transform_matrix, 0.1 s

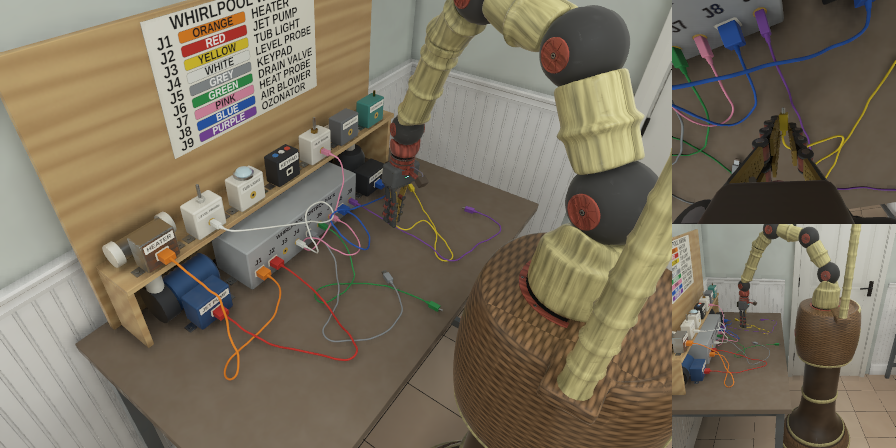R 542 -240 915, 3 6 -100, -25 -97 -6, 13. Base. Camera 1 693 1777, 48 -60 -64, -78 -62 -1
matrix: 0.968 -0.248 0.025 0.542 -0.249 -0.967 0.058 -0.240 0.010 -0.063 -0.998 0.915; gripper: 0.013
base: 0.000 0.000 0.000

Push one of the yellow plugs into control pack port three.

matrix: 0.968 -0.248 0.025 0.539 -0.249 -0.966 0.068 -0.169 0.007 -0.072 -0.997 0.918; gripper: 0.000
